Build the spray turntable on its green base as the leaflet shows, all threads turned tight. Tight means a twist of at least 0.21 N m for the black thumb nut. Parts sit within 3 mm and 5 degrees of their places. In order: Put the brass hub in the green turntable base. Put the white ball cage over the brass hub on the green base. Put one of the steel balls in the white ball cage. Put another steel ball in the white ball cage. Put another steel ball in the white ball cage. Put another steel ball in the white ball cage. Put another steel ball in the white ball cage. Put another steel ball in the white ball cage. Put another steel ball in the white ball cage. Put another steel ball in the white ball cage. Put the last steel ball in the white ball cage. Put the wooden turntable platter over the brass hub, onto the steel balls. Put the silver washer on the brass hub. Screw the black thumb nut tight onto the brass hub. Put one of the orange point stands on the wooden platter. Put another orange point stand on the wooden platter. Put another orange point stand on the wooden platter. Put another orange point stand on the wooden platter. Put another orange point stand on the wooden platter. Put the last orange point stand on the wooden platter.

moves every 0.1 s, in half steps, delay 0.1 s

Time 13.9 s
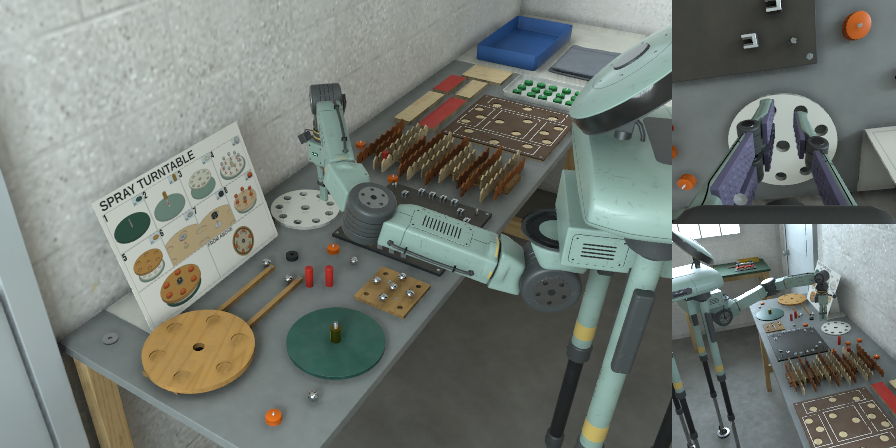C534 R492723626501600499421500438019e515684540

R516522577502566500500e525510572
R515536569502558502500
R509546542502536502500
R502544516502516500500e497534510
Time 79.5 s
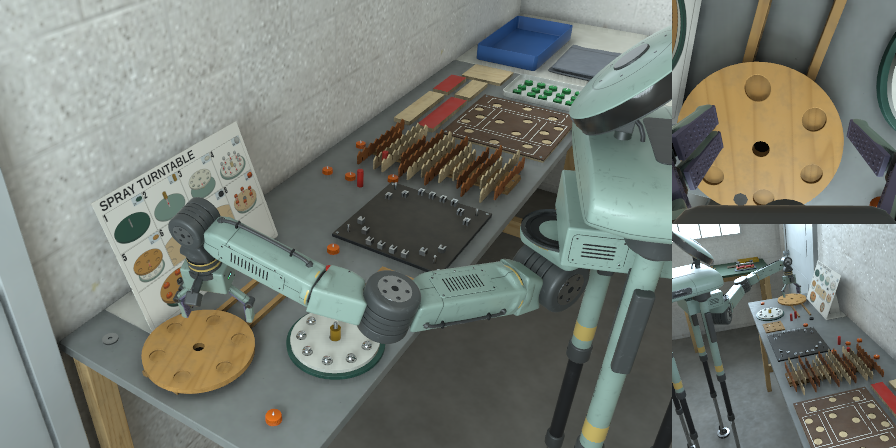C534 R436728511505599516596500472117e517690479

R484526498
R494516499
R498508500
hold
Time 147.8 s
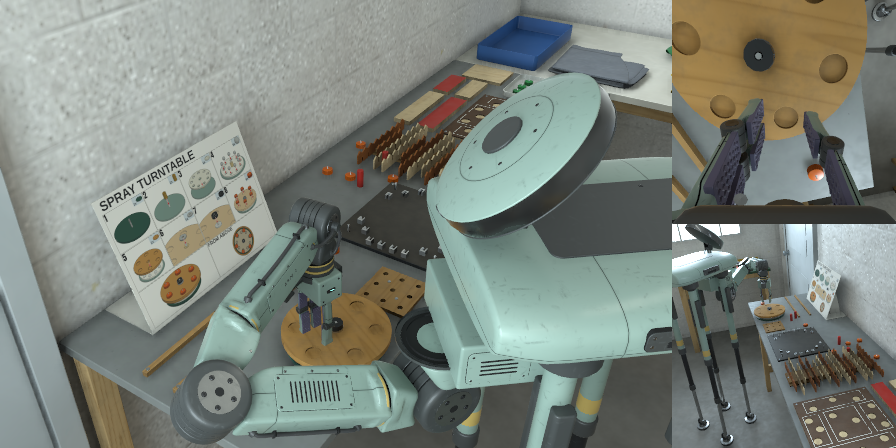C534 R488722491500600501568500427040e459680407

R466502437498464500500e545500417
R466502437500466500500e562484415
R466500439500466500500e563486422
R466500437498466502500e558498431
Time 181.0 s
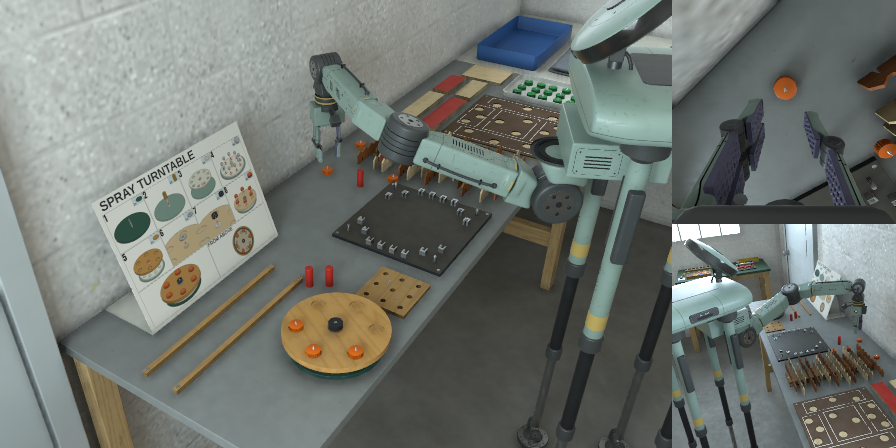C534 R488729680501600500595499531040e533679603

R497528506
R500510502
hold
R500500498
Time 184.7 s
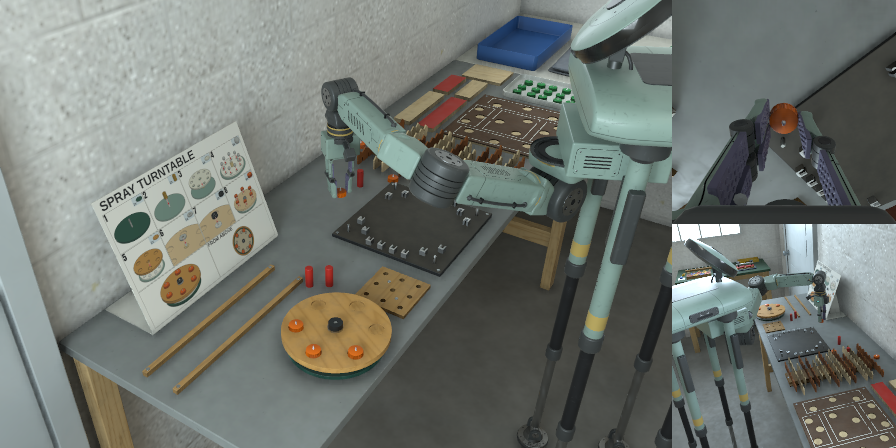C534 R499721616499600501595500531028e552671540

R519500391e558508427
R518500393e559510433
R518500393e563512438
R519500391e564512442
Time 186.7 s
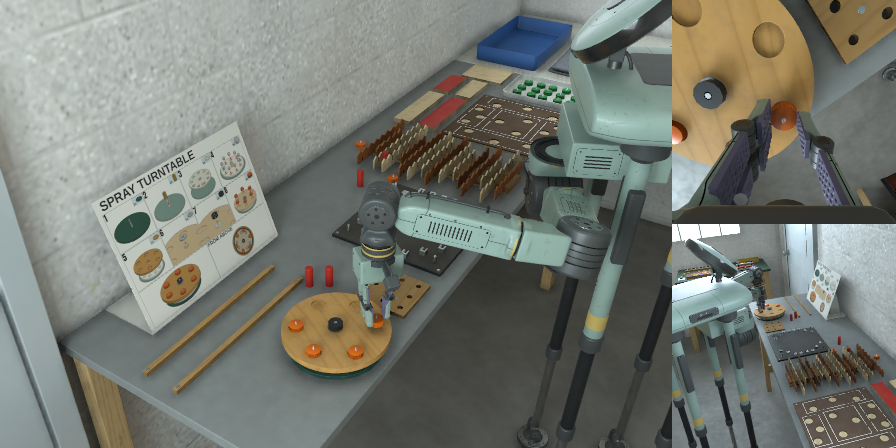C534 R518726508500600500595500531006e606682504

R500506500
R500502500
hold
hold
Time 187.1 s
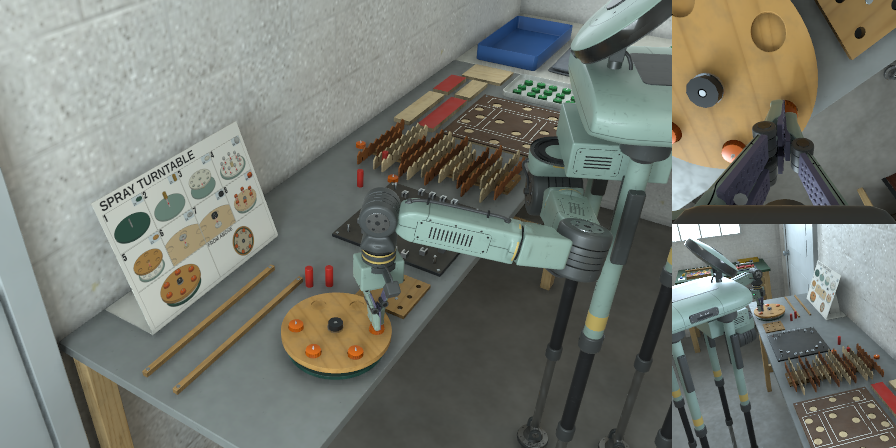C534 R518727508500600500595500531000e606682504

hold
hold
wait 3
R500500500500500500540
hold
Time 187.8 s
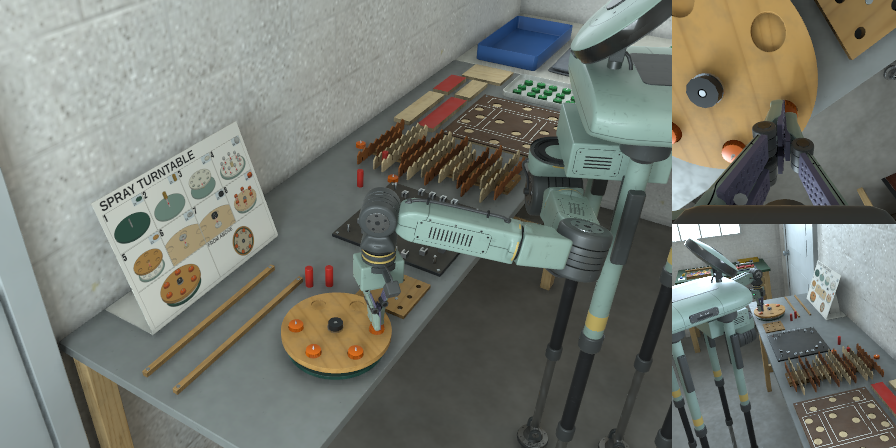C534 R518727508500600500595500531000e606682504

hold
hold
hold
hold
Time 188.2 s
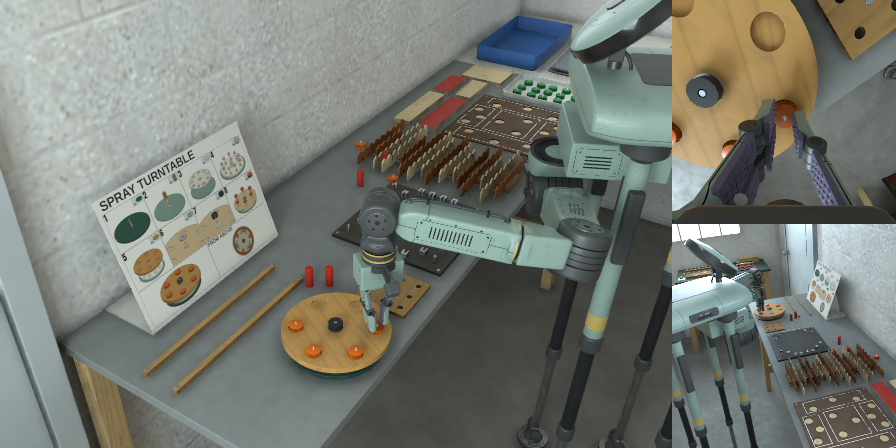C534 R518727508500600500595500531030e606682504

hold
hold
hold
hold
R500480514
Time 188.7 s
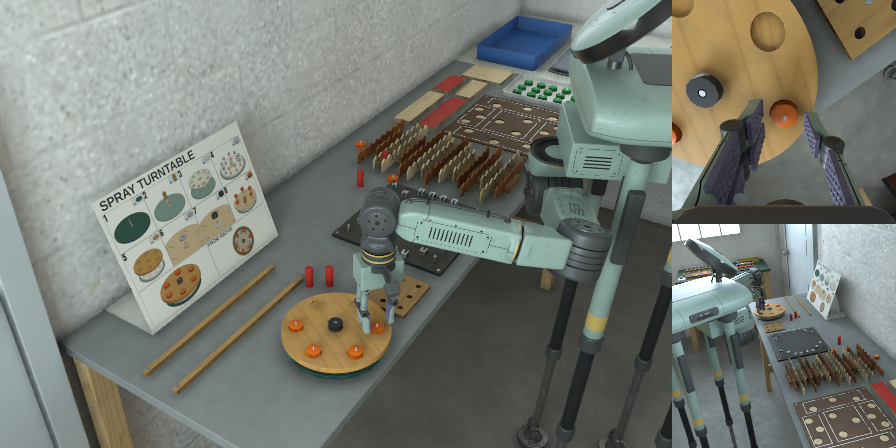C534 R518727508500600500595500531040e606682504

R500462532
R497466566e489476509
R497482596e485476510
R497494611e479484509
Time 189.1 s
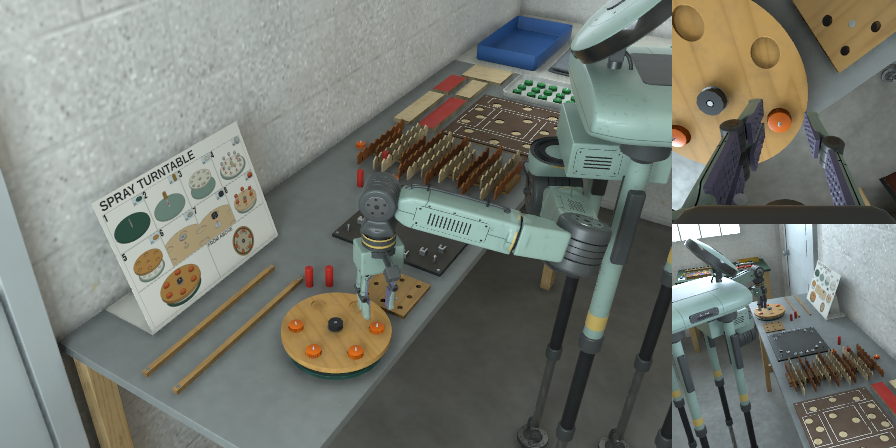C534 R517721519500600500595500531040e604678505

R497500613e470488510
R497502611e466486512
R497502611e462484515
R497500611e455484518
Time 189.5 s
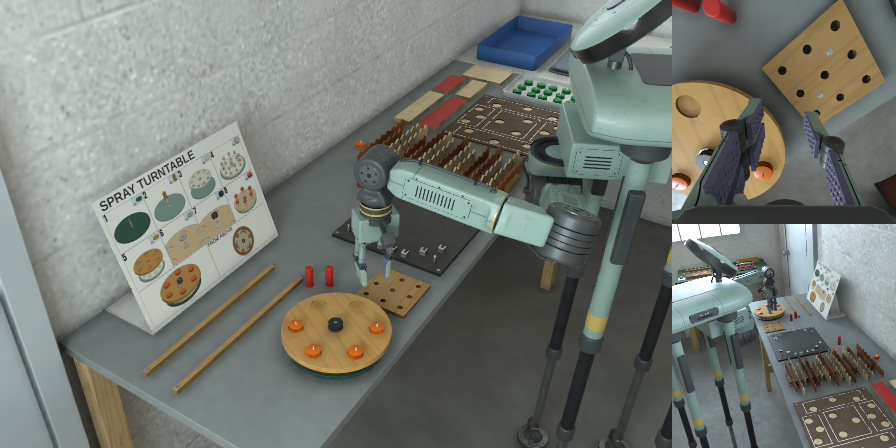C534 R517721546500600499595500531040e597674508

R495500610e451484522
R497502613e446482527
R498502609e443482531
R497500611e431500531
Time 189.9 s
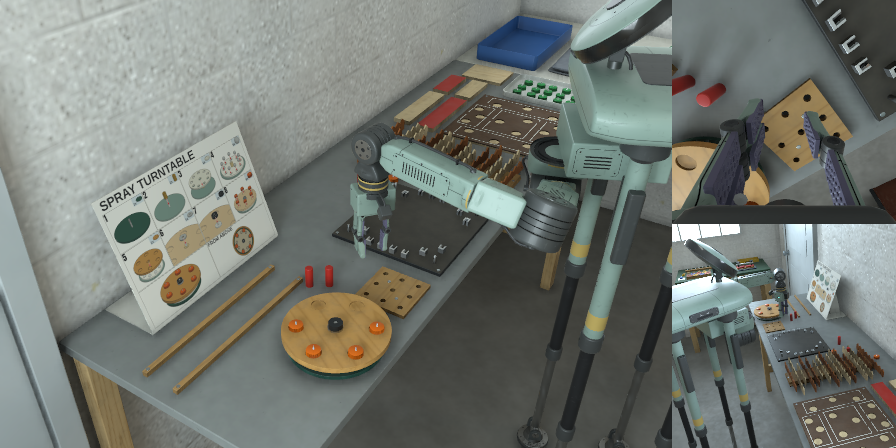C534 R516721567500600499595500531040e586670514

R497500613e423516532
R497502613e424508540
R496502608e433488550
R497502611e426502555
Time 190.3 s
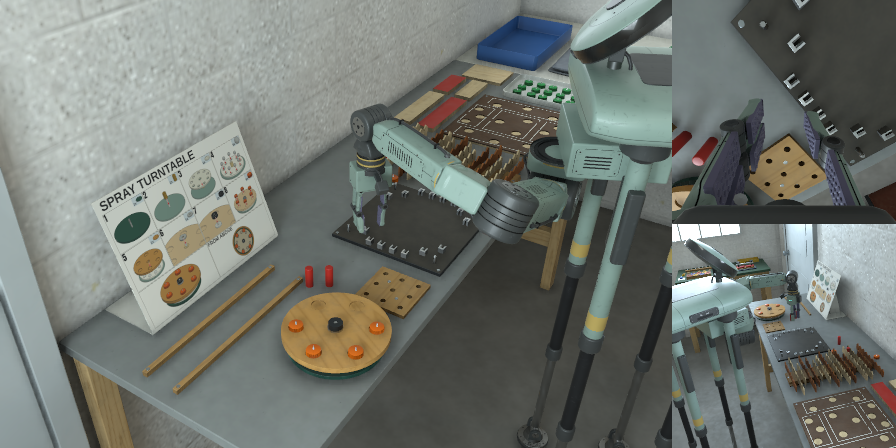C534 R515721591500600500595500531040e569670523

R497502611e422518558
R496502608e428508567
R497500611e437490576
R499502611e443488581
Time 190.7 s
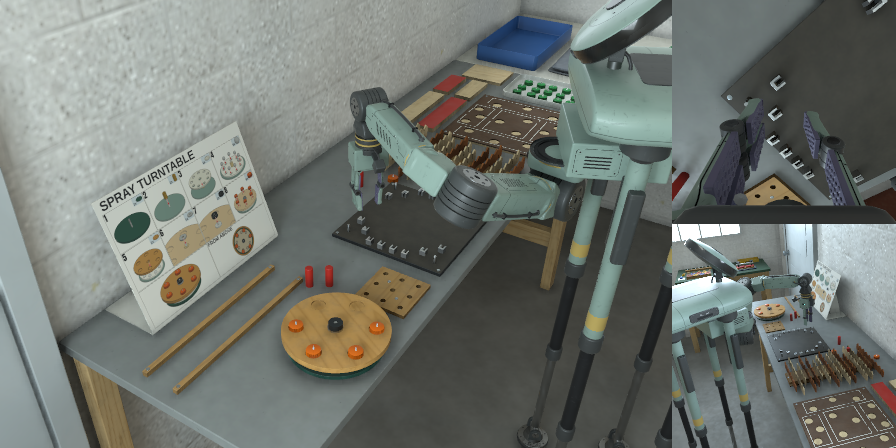C534 R514722615500600500595500531040e554671538

R497502611e438508585
R495502610e438524589
R496502608e450514590
R497502611e461500596
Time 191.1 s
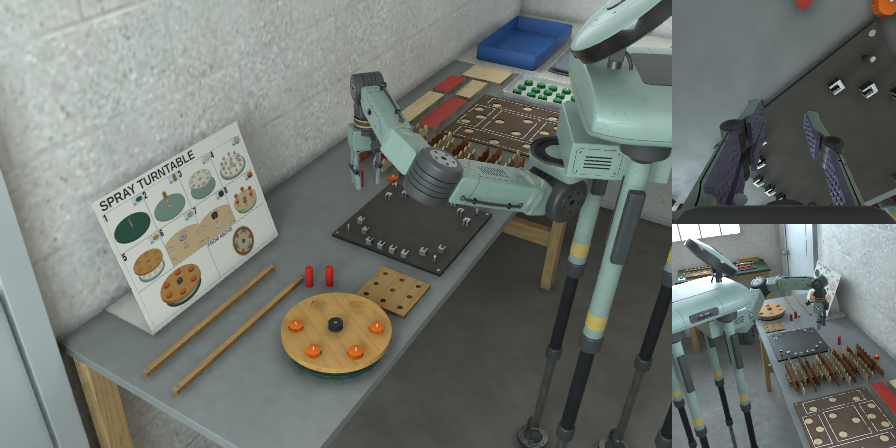C534 R514722639500600500595500531040e541673557

R499500613e468496601
R498502609e475500600
R496502608e480502602
R495502610e488500605
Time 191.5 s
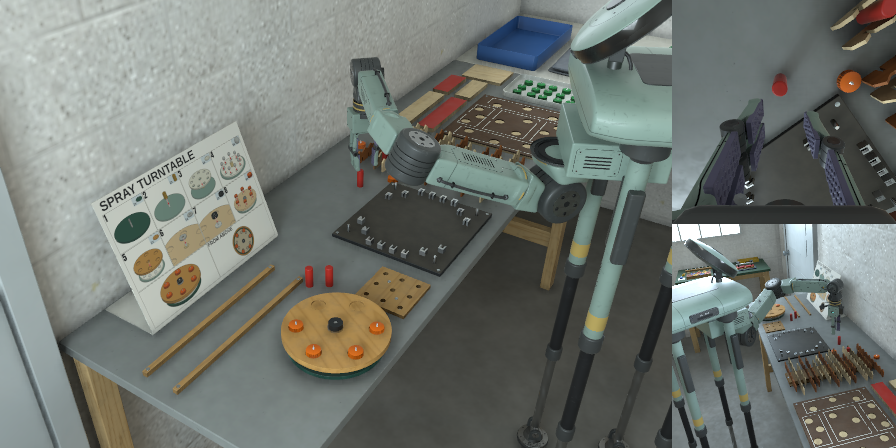C534 R513722664501600500595500531040e535673580

R496502608
R497500611
R497502611e507510612
R495502612e519506616
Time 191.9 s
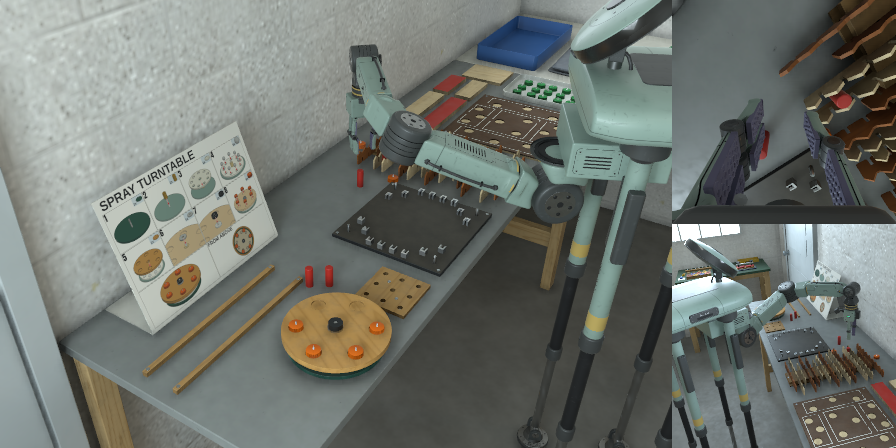C534 R513722688501600500595499531040e535675605

R495502610
R496504606
R494508604
R496514578
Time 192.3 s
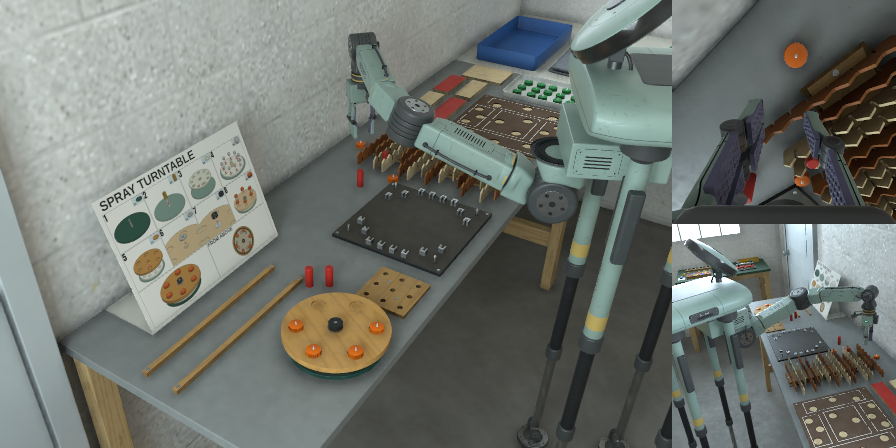C534 R512723712501600500595499531040e543679631

R497518552
R495512522
hold
hold
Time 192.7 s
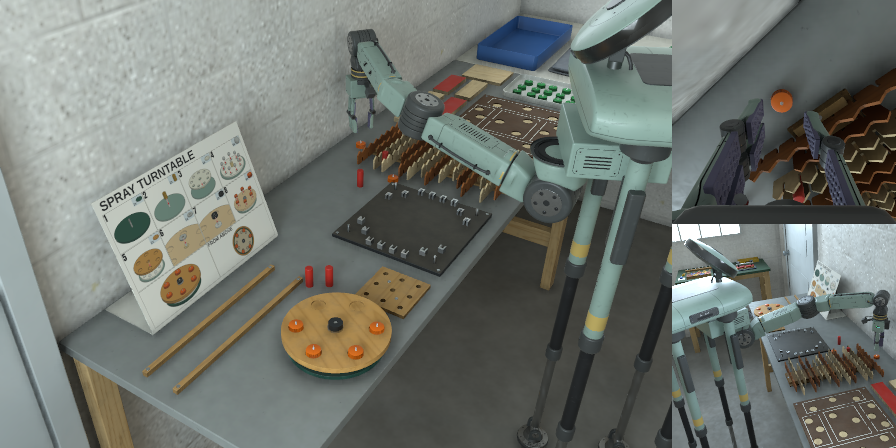C534 R512726721500600500595500531040e547682640

hold
R498500500500500500500
hold
R500510498
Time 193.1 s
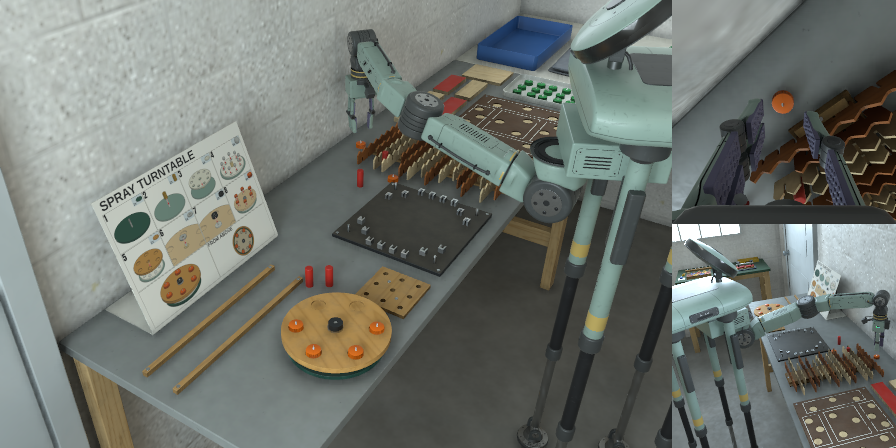C534 R512726721500600500595500531040e547682640

R498526498e493502491
R498542498e489510488
R498550498
R500548498
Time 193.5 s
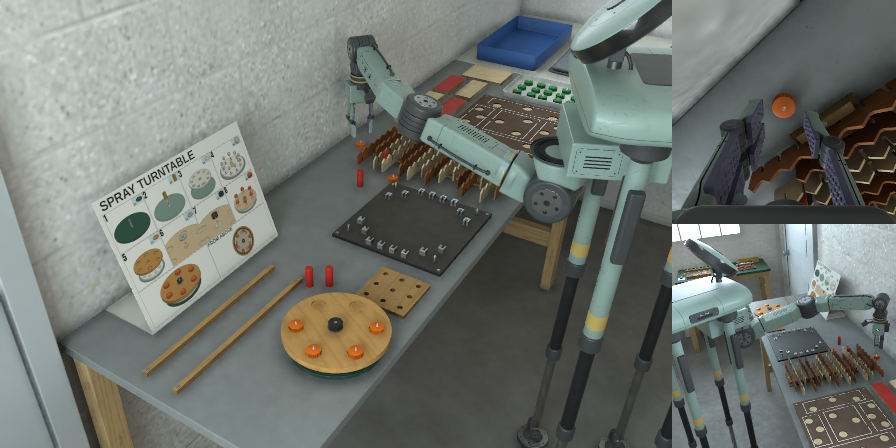C534 R512732721500600500595500531040e545684637

R500538500
R500518500
R500508500
R500502500
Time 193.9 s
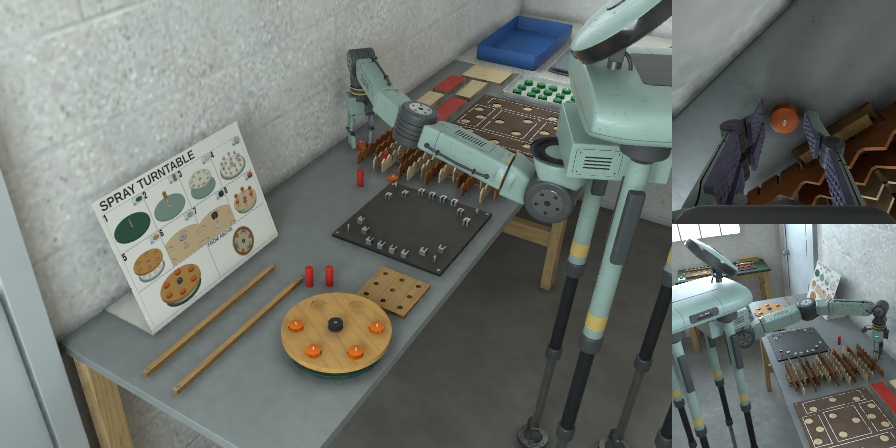C534 R511739721500600500595500531040e543687637

hold
hold
R500498500500500500460
hold
R500500500
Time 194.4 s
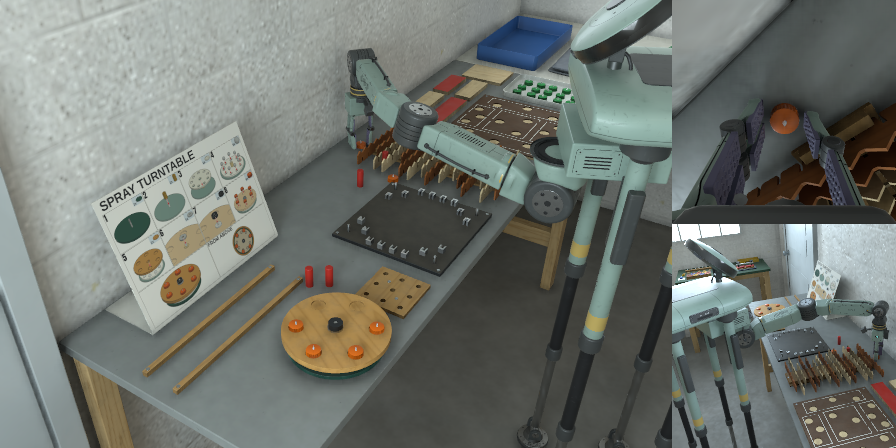C534 R512739721500600500595500531033e543687637

hold
hold
hold
hold
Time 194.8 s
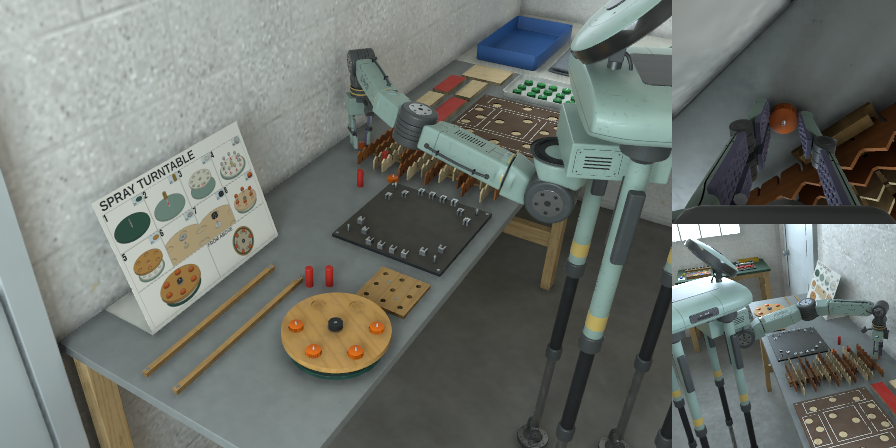C534 R511739721500600500595500531028e543687637

hold
R500474500
R500444498
R500420486
R496420467e499454476
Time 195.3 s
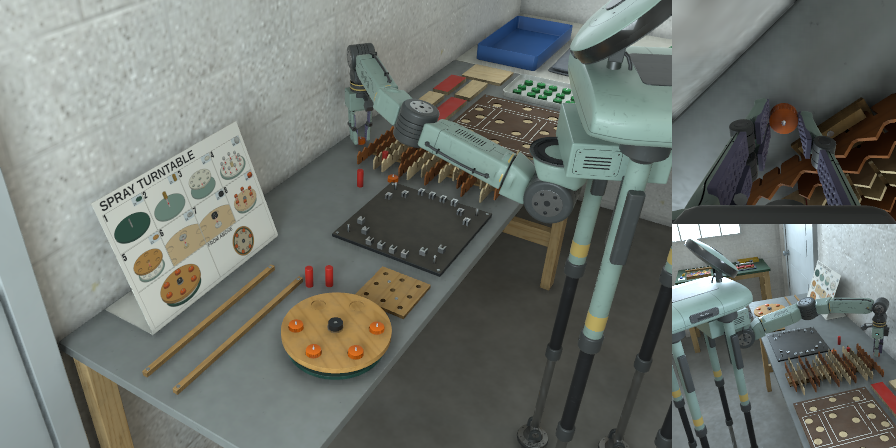C534 R512731720500600500595500531028e545683637

R490444436e476458434
R486474405e459470398
R486494391
R487498389
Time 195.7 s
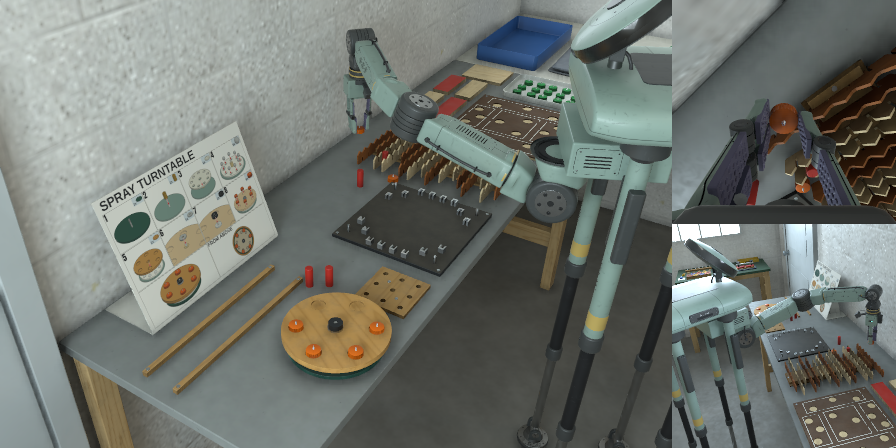C534 R509721705499600500595501531028e538675617

R488500391e476490390
R486500391e486490393
R486500393e493494398
R486502393e499496399
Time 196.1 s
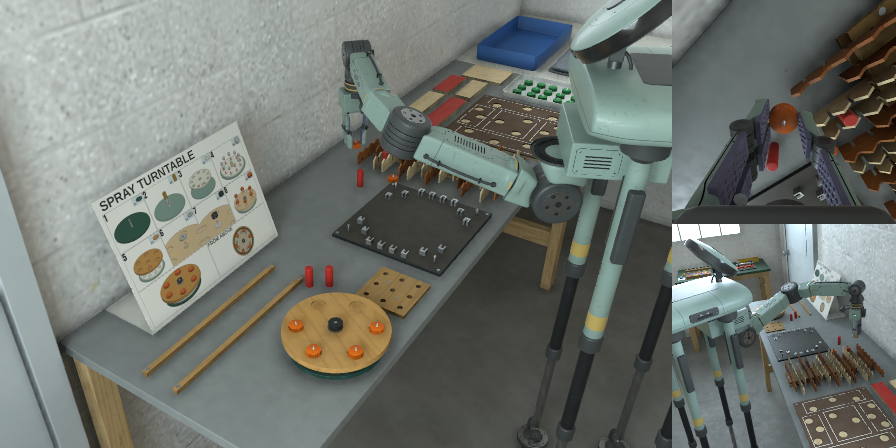C534 R506721679500600501595500531028e534674593

R487502389e503498400
R486500391e511498403
R486500391e517500405
R486500393e520502410
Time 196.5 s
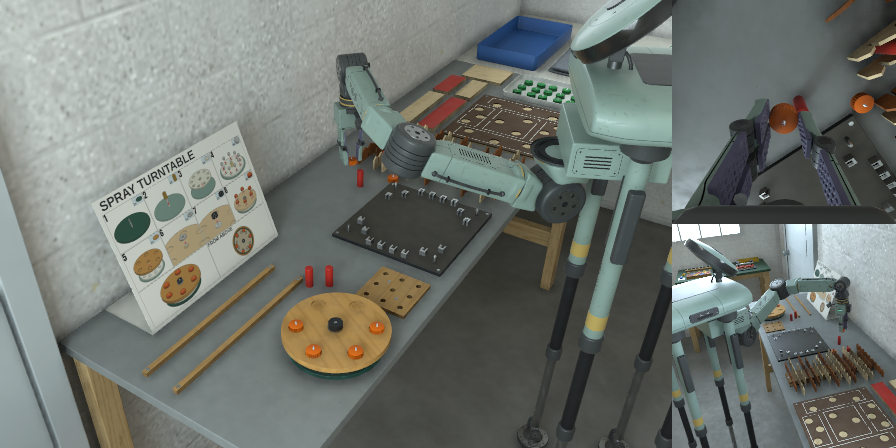C534 R504721657500600500595500531028e537673571

R486500393e524506412
R486500393e529506415
R488502393e533506420
R488500393e534510424
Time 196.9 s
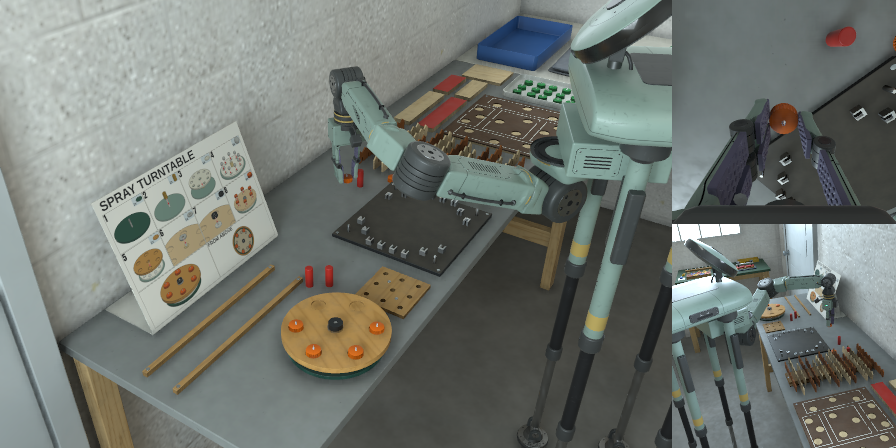C534 R501721634500600500595500531028e543674552

R486500391e538508428
R486500393e541508433
R486500391e543510435
R486500391e542514439
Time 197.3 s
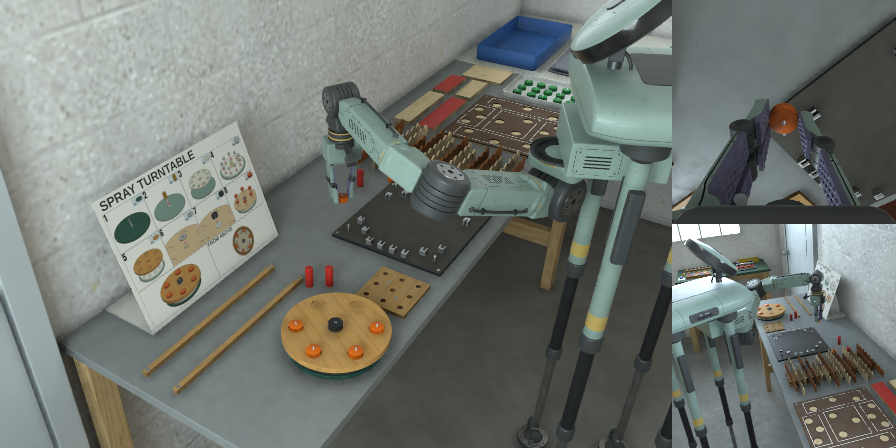C534 R498721611500600500595500531028e552677537

R486500393e544510445
R486500393e543508451
R486500393e542510455
R486500395e540510461
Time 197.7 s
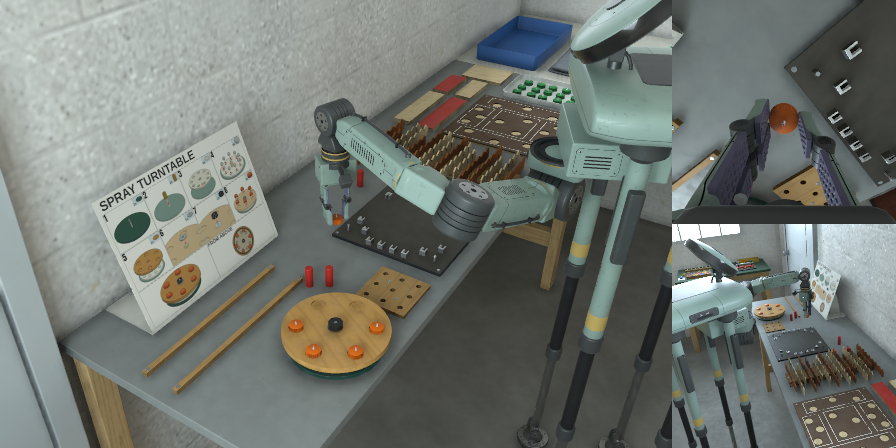C534 R495721584500600500595500531028e561679526

R486500391e539508465
R486500393e536510469
R486500391e534510472
R488500393e531508476
